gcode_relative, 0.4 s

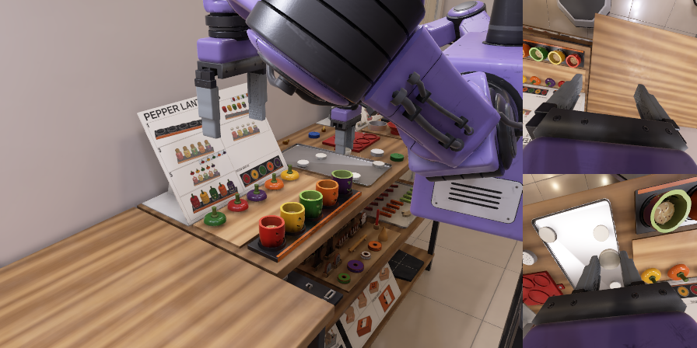R 416 -333 902, 0 -1 -100, 14 99 -1, 37. L 383 260 1153, 0 0 -100, 13 99 0, 94. Base. Camera 31 760 1341, 48 -77 -42, -86 -52 -2

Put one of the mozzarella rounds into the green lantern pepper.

T1 G91 G1 X-5.6 Y94.9 Z0.0 A0.0 B0.0 C0.0 S34.1
